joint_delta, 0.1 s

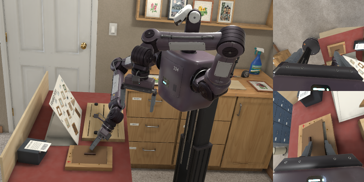R joints 38 57 -89 112 5 -50 119, 467 -169 53, 66 7 -75, -37 -83 -41, 42. L joints 160 30 -136 111 -70 52 -160, 424 182 469, 0 0 -100, 70 -71 0, 110. Torso joints 873. Base. Camera 985 1108 1020, -47 -78 -41, -88 47 9

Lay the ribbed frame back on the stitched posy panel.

R495513496504512509493500 L500500500501500500500500
